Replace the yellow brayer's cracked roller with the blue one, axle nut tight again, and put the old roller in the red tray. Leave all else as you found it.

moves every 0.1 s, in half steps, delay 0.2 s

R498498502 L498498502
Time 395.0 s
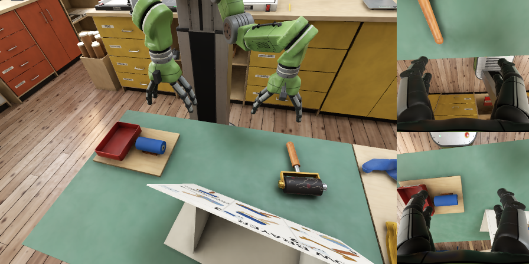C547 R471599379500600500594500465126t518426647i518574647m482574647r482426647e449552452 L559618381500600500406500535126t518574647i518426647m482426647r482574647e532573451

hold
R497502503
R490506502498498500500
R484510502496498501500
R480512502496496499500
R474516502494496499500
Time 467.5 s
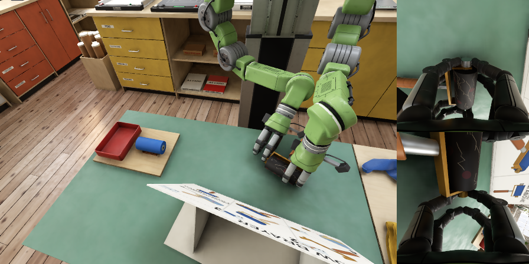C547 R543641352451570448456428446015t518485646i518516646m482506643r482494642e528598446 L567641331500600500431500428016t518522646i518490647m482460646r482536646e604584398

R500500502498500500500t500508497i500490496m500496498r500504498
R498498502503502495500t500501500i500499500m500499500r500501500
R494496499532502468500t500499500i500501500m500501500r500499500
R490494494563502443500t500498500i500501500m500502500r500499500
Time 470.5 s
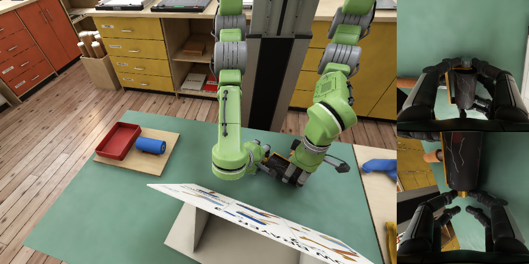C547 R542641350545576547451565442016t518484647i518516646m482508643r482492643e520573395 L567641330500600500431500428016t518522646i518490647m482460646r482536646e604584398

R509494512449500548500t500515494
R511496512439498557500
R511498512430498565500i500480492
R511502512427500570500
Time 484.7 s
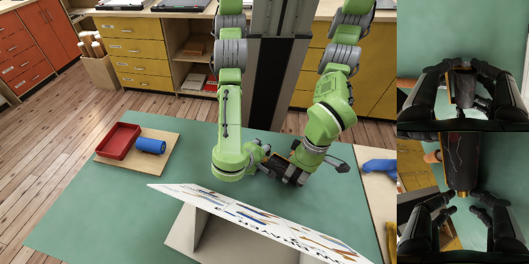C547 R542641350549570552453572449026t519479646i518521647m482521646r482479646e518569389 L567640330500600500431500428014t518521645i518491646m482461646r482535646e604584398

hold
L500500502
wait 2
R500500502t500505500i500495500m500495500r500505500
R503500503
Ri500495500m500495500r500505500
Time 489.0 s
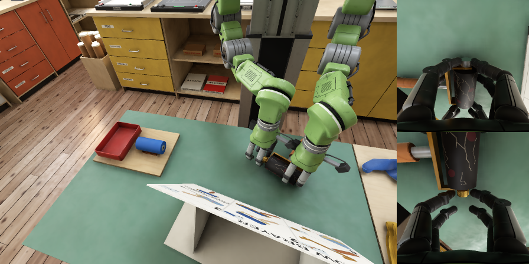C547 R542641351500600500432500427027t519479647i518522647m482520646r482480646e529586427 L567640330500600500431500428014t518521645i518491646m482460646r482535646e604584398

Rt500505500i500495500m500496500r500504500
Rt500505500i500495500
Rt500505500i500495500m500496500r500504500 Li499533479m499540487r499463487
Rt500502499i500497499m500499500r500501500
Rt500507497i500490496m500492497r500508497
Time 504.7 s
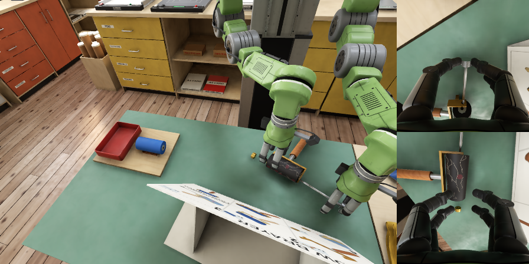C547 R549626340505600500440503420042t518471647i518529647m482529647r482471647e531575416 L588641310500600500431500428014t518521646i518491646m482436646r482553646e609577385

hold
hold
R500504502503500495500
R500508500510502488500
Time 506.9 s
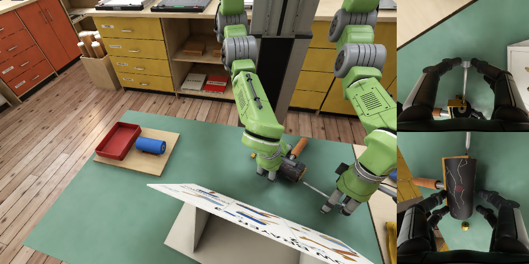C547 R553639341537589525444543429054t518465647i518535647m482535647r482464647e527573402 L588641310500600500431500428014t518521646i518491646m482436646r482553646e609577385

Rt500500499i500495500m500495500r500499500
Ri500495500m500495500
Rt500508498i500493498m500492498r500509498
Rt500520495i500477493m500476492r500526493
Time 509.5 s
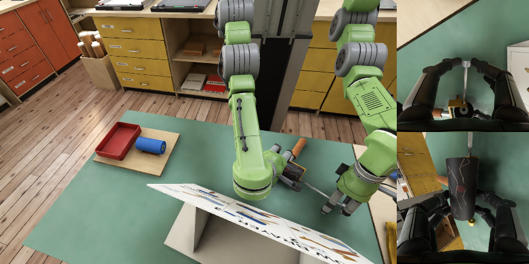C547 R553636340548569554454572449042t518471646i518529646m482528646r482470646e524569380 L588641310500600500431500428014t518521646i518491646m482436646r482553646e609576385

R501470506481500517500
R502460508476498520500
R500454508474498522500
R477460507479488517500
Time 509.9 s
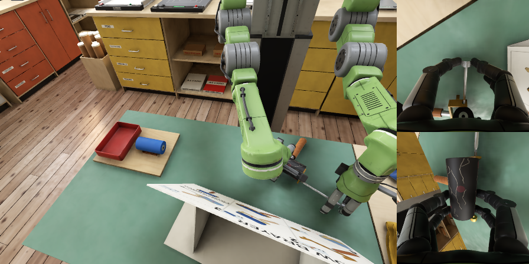C547 R553630340539581544446559440042t518471646i518529646m482528646r482470646e526571390 L588641310500600500431500428014t518521646i518491646m482436646r482553646e609576385

R446474504488474509500
R424486499495466503500
R416490498498464502500
R414490501498464502500
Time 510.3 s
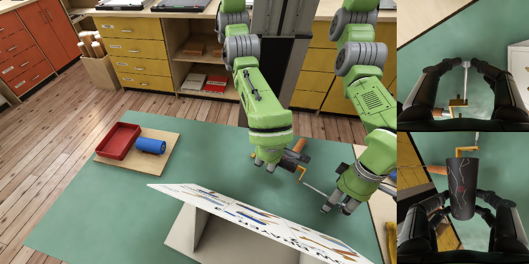C547 R543624341526589539452546425042t518471646i518529646m482528646r482470646e525568394 L588640310500600500431500428014t518521646i518491646m482436646r482553646e609576385

R416490502498462500500
R416488502498462500500
R416488502498462502500
R415492507498462502500
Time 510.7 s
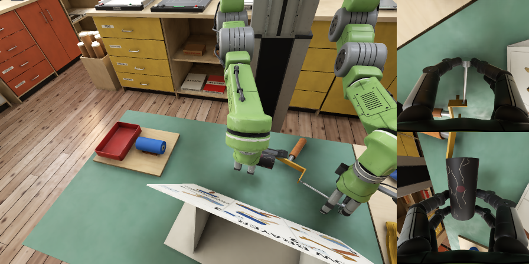C547 R524623340514589543474545415042t518471646i518529646m482528646r482470646e521561391 L588641310500600500431500428014t518521646i518491646m482436646r482553646e609576385

R412494511498464500500
R410496518498464500500
R409496522498464500500
R408496527500462500500
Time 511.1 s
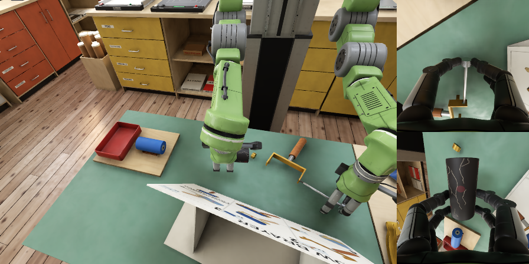C547 R505622342501590544498544410042t518471646i518529646m482528646r482470646e516560392 L588641310500600500431500428014t518521646i518491646m482436646r482553646e609576385

R408496527500462502500
R409496533500462502500
R414498538500464500500
R419498543500464500500e484534538
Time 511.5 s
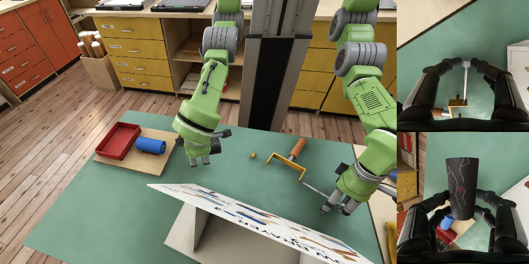C547 R484622348489590542523544413042t518471646i518529646m482528646r482470646e511564397 L588641310500600500431500428014t518521646i518491646m482436646r482553646e609576385

R423498548500464502500e487532542
R423496550500462502500e489528543
R421496550500462500500e489528543 Le499498496
R424496546500464500500e488528539 Le499494496
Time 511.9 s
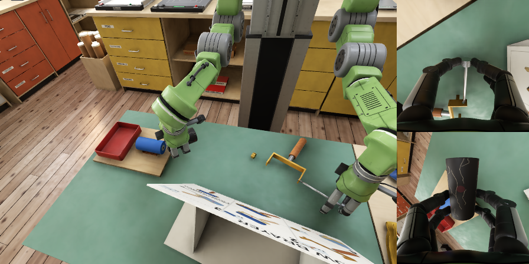C547 R466622358478590537546543423042t518471646i518529646m482528646r482470646e508571407 L588640310500600500431500428014t518521646i518491646m482436646r482553646e609577385

R426496543500464502500
R429496540500462502500
R431498540500462502500e491530535
R430498542500464502500
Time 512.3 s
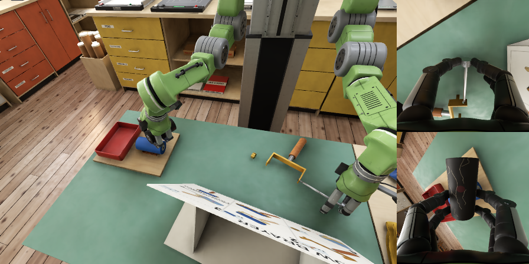C547 R450621367469590530566543438042t518471646i518529646m482528646r482470646e505579415 L588640310500600500431500428014t518521646i518491646m482436646r482553646e609576385

R430496542500464500500
R431498540500462500500e493512514 Le499508496
R431498540500462502500
R440496536498468502500
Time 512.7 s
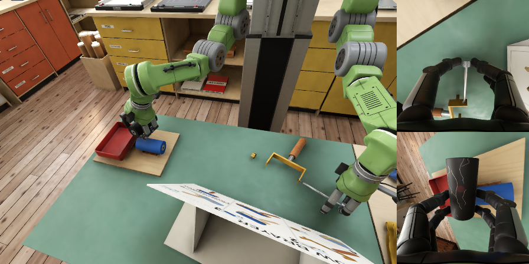C547 R434621375462590521580543459042t518471646i518529646m482528646r482470646e503583422 L588641310500600500431500428014t518521646i518491646m482436646r482553646e609577385

R455496527498476502500
R473498516500484500500
hold
hold
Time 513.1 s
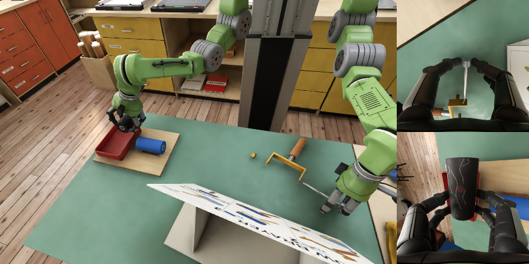C547 R423621381459590513586543474042t518471646i518529646m482528646r482470646e501585427 L588640310500600500431500428014t518521646i518491646m482436646r482553646e609577385

hold
R502496502
hold
R500496500e498486498 Le500488498
R490498494498500490500e481476488
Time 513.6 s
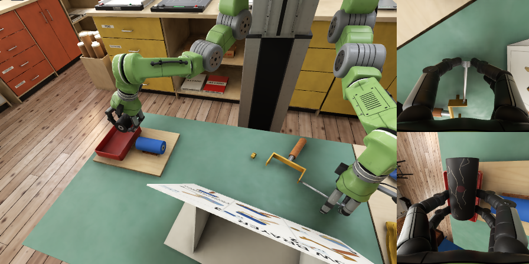C547 R423621381459590513587543475042t518471646i518529646m482528646r482470646e501585427 L588641310500600500431500428014t518521646i518491646m482436646r482553646e609577385

R479500486496500480500
R469502480495498470500
R461498474493498467500
R457498475492498465500
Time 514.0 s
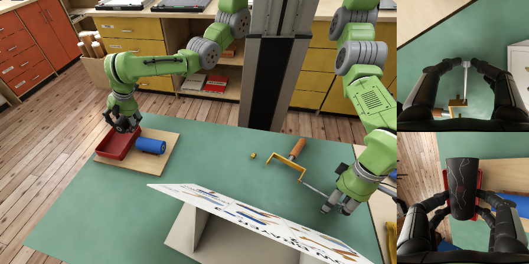C547 R420622379468594511590534474042t518471646i518529646m482528646r482470646e493579422 L588641310500600500431500428014t518521646i518491646m482436646r482553646e609576385

R460502476492498465500
R469516480493500471500
R479532486495500479500
R490546494497500488500
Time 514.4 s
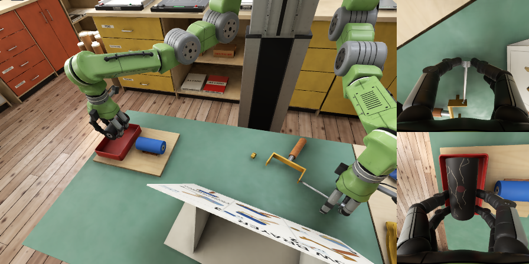C547 R411624373494600506596508474042t518471646i518529646m482528646r482470646e476567415 L588640310500600500431500428014t518521646i518491646m482436646r482553646e609576385

R500550500498500498500
R505542503
R505526503
R502510502
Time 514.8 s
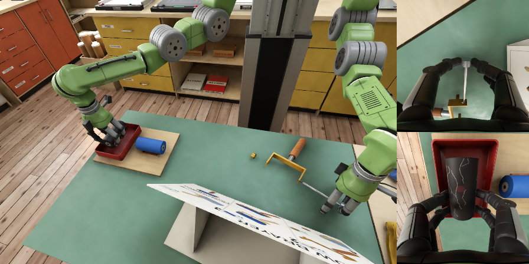C547 R409634371502600504597499474042t518471646i518529646m482528646r482470646e472568414 L588640310500600500431500428014t518521646i518491646m482436646r482553646e609576385

R502504502
R502500502
hold
hold
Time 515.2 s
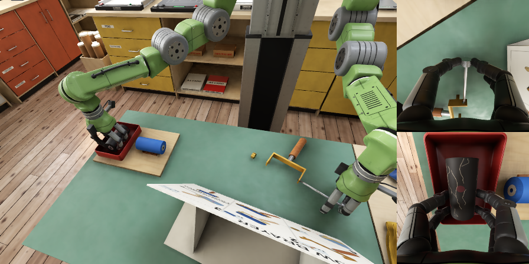C547 R409637371501600504597500474042t518471646i518529646m482528646r482470646e472569414 L588640310500600500431500428014t518521646i518491646m482436646r482553646e609576385

R502500502t501522493i500470489m500469489r500530490
Rt500506498i500491498m500490498r500509498
Rt500499500i500501500m500501500r500499500
Rt500499500i500501500m500501500r500499500
Rt500499500i500501500m500501500r500499500
Rt500498500i500502500m500502500r500498500
Rt500496500i500504500m500505500r500496500
Rt500495500i500504500m500506500r500495500
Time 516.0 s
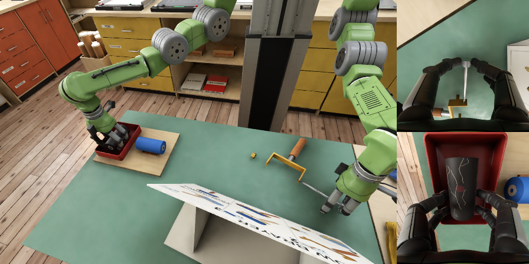C547 R409637371501600504597500474048t518468646i518532646m482531647r482468646e472569414 L588641310500600500431500428014t518521646i518491646m482436646r482553646e609576385

Rt500497500m500504500r500495500
Rr500494501
hold
Rr500494501
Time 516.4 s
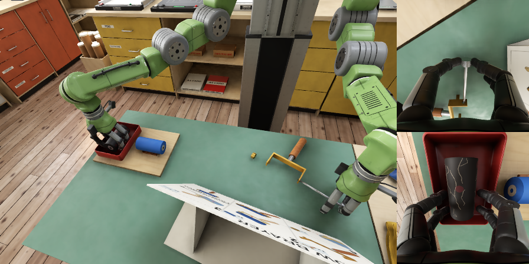C547 R409637371501600504597500474056t518464646i518535646m482536647r482466646e472569414 L588640310500600500431500428014t518521646i518491646m482436646r482553646e609576385

R500496502
R500480502r500494500
R500462502
R503446503r500499500
R507440503500504498500r500503500
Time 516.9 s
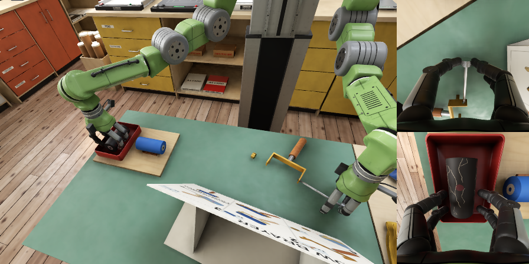C547 R409633371501600504597500474056t518464646i518536646m482536647r482460647e472567414 L588641310500600500431500428014t518521646i518491646m482436646r482553646e609576385

R515450501500516500500r500504500
R520466500500528500500
R527484500500534500500r500502500
R527494500500536500500
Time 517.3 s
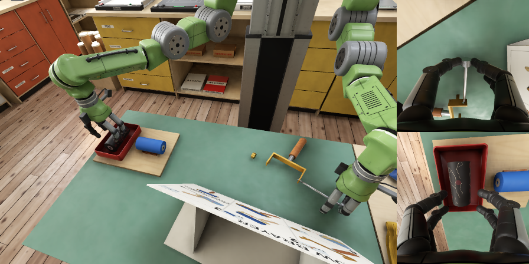C547 R411624371501600503593500464056t518464646i518536646m482536647r482463647e474564414 L588640310500600500431500428014t518521646i518491646m482436646r482553646e609576385

R527498502500536500500
R527498502500536500500
R527498500500536500500
R527500500500536500500
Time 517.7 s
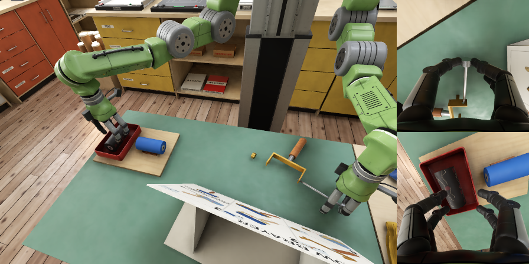C547 R417623371501600503580501440056t518464646i518536646m482536647r482464647e478564416 L588640310500600500431500428014t518521646i518491646m482436646r482553646e609576385

R527500500500536500500
R527498500500536500500
R527498502498538500500
R527498502498538500500
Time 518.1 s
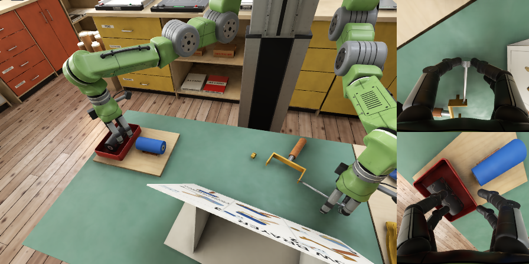C547 R422623371501600502560501420056t518464646i518536646m482536647r482464647e482564417 L588640310500600500431500428014t518521646i518491646m482436646r482553646e609576385

R527498500500536500500
R527498500500536500500e515504503
R527498502500536500500e517506504
R527498500500536500500
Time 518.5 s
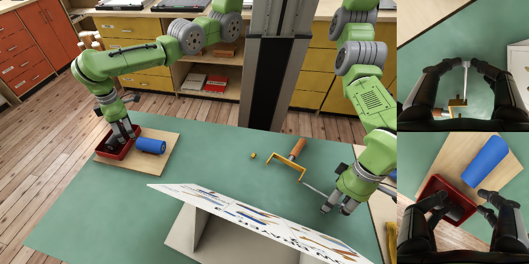C547 R427623371501600501535501406056t518464646i518536646m482536647r482464647e486565419 L588640310500600500431500428014t518521646i518491646m482436646r482553646e609576385

R527498500500536500500
R527500500500536500500
R527500502500536500500
R527498502500536502500
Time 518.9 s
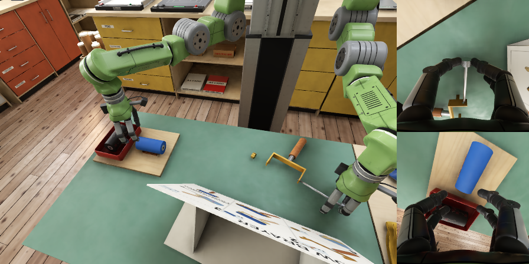C547 R433623370501600501508501400056t518464646i518536646m482536647r482464647e490565421 L588640310500600500431500428014t518521646i518491646m482436646r482553646e609575385

R527498500498536502500
R527498500498536500500e516504507
R521498501500528500500e511508504
R515498501500520500500e506508501
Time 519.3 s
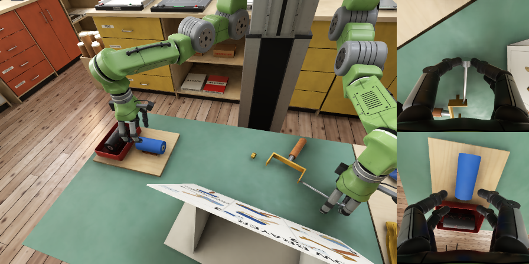C547 R438623370500600500481500402056t518464646i518536646m482536647r482464647e495565423 L588640310500600500431500428014t518521646i518491646m482436646r482553646e608576385

Re502504500
R504498501500504500500
hold
hold
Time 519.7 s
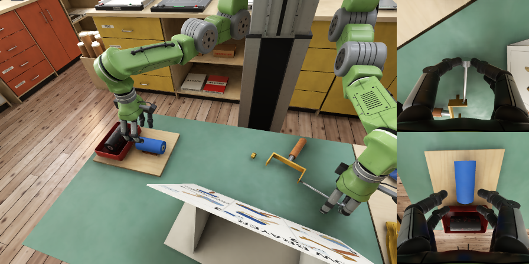C547 R440623370500600500471500404056t518464646i518536646m482536647r482464647e496566424 L588640310500600500431500428014t518521646i518491646m482436646r482553646e609576385

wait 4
R502498502
hold
hold
R505514497e499496496 Le499488496
R506530492e499504494 Le499486496
R506538490e498514492 Le500490498
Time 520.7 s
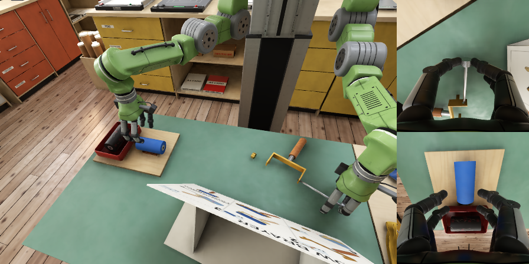C547 R441625370500600500471500404056t518464646i518536646m482536647r482464647e496566423 L588640310500600500431500428014t518521646i518491646m482436646r482553646e609575385

R505540493
R503534495
R502530500
R502522502
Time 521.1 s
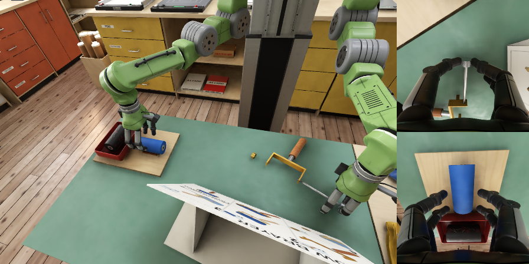C547 R441633368500600500471500404056t518464646i518536646m482536647r482464647e496569422 L588641310500600500431500428014t518521646i518491646m482436646r482553646e608574385

R503516503
hold
R502502502
hold
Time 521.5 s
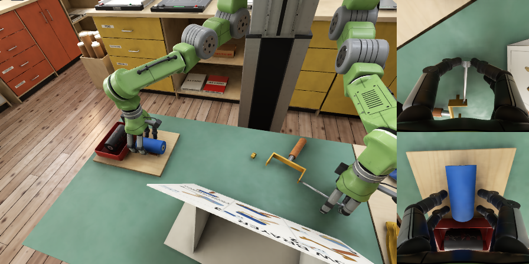C547 R441637368500600500471500404056t518464646i518536646m482536647r482464647e496571422 L588640310500600500431500428014t518521646i518491646m482436646r482553646e609574385

hold
Rt500502501i500498501m500497500r500503500
R502498502t500508501i500495501m500492500r500508500
Rt500510500m500495500r500505500
Rt500505500i500495500m500495500r500505500
Rt500499500i500494500m500499500r500499500
